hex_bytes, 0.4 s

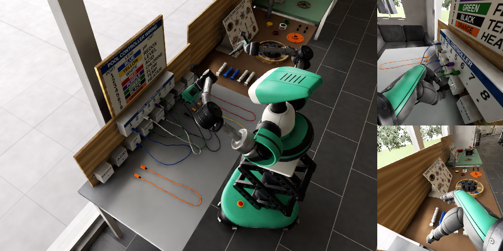R 289 1090 1437, -60 71 37, 52 0 85, 96, tips 15 -12 123, 21 106 124, 4 106 125, -13 107 122, -28 104 102. L -61 1141 1069, -55 77 32, 51 0 86, 3, tips 16 -33 124, 16 -59 125, 7 -45 63, -10 -43 57, -22 -41 52. Base. Camera 1353, 0 79 61, 100 0 0

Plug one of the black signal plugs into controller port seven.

8008008008008008000008008008008008008008008008008008008008008008008FF8108EC800800800FFF8037CE7E77FC8287F28008007F28018017F48087F37F2800800800
